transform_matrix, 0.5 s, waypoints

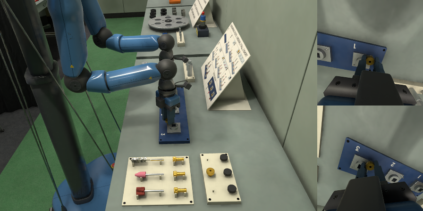R 348 -271 52, 0 0 -100, -36 93 0, 25. L 417 -20 51, 0 0 -100, 23 97 0, 25. Base. Camera 131 -1084 707, 18 80 -57, 97 -25 -5
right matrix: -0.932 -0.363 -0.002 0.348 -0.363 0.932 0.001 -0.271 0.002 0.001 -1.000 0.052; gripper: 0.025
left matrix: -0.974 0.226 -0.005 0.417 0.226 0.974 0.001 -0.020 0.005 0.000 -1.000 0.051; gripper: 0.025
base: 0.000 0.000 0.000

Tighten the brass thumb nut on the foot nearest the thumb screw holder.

right matrix: -0.932 -0.362 -0.002 0.348 -0.362 0.932 0.001 -0.271 0.002 0.002 -1.000 0.051; gripper: 0.000
left matrix: -0.932 0.363 -0.006 0.417 0.363 0.932 0.001 -0.020 0.005 -0.001 -1.000 0.050; gripper: 0.000
